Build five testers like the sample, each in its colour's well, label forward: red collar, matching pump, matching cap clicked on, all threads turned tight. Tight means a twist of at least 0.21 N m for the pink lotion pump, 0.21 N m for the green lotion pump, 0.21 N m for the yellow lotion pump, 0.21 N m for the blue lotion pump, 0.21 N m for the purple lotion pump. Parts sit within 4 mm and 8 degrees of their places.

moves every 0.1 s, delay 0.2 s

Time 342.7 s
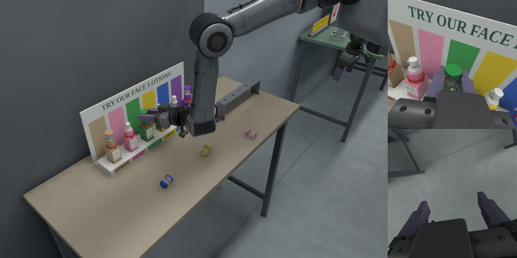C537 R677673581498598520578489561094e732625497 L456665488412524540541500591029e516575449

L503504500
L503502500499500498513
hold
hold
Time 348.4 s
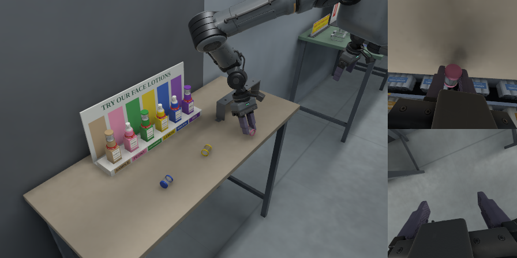C537 R678672581498598520578489561094e732625497 L556689496525591467578502563029e513577469

L449487489501491522500
L448487489503490524500
L448487489504489525500
L448487488505489525500
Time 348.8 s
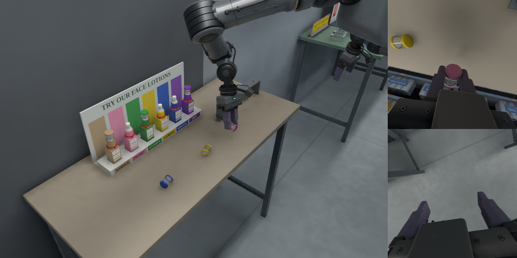C537 R678672581498598520578489561094e732625497 L535682492503595470566521572029e511567460

L449486489506489525500
L449485489507489524500
L449485489508490524500
L448485489509490524500
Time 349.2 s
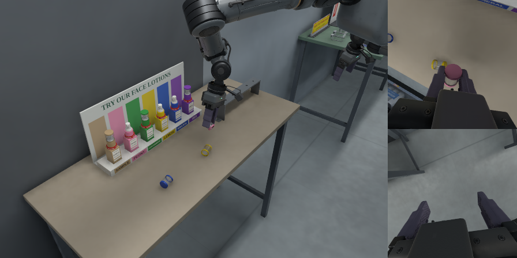C537 R678672581498598520578489561094e732625497 L512676487472593475542535584029e511560452

L449484489510491524500
L449483489511491524500
L450484489512492523500
L450484489512493523500
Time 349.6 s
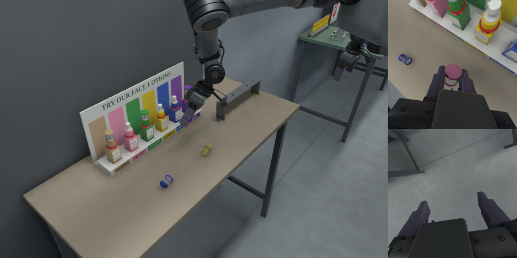C537 R678672581498598520578489561094e732625497 L489669482444580481516533593029e513554445

L450483489513493523500
L451483489514494522500
L451482488513496519500
L453483488510498516500
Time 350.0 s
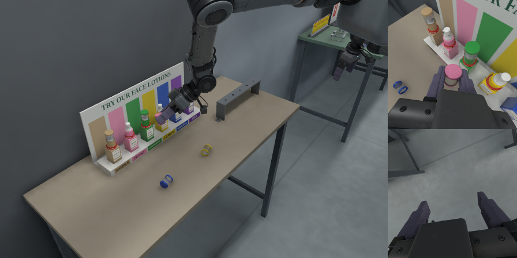C537 R678672581498598520578489561094e732625497 L467661477421560487495516599029e514550441

L459487491507499510500
L467494493504500505500
L480501496
L493507499
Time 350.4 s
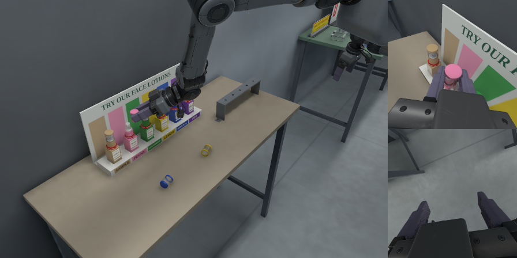C537 R678672581498598520578489561094e732625497 L447655472411544490489501599029e514550440

hold
L500502500
hold
hold
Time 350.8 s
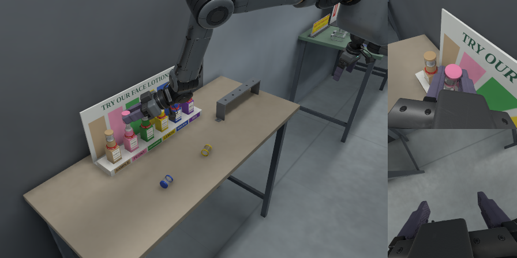C537 R678672581498598520578489561094e732625497 L444656471410543491490500599029e514552441

L501503500
L501506500
L500509500
L500510500
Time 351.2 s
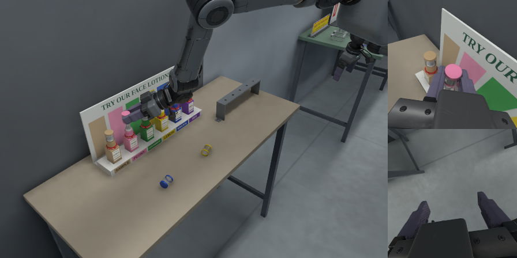C537 R678672581498598520578489561094e732625497 L444657471410544491490501599029e514553442

L500510500
L500510500
L500508500
L500505500
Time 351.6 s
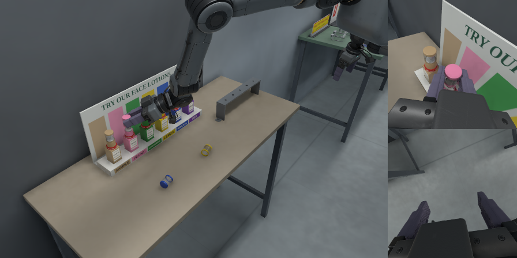C537 R678672581498598520578489561094e732625497 L444661471410544491490500599029e513556443

hold
hold
hold
L501503499
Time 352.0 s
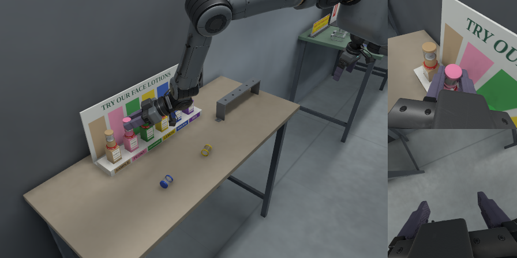C537 R678672581498598520578489561094e732625497 L444663471410544491490501599029e513557444

L501505499
L501504499
L500501500
hold
hold
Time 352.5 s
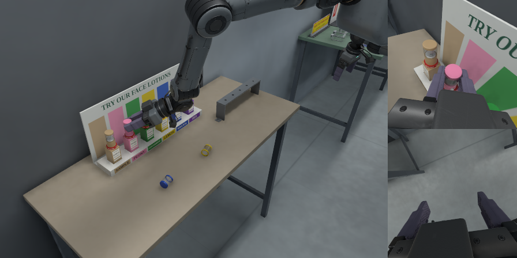C537 R678672581498598520578489561094e732625497 L444665471410544491490500599029e513558444

L500503500
L499506500
L500508500500500500500
L502511500
hold
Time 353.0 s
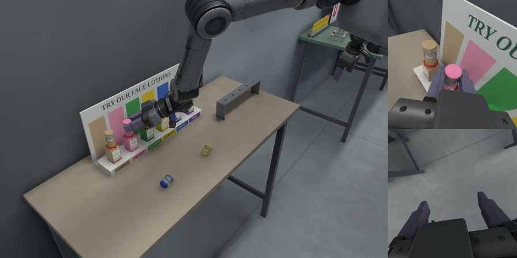C537 R678672581498598520578489561094e732625497 L443665471410543491490500599029e513559445

hold
L502510500
hold
hold
L502507500
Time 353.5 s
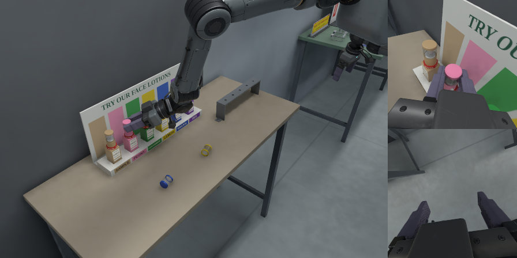C537 R678672581498598520578489561094e732625497 L443665471410542490489500599029e513560445

L502505500
L502503500
L502501500500501498513
hold
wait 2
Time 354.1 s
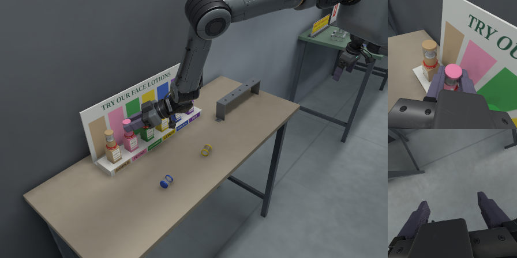C537 R678672581498598520578489561094e732625497 L443665471410542491490499600029e513560445

hold
hold
hold
hold
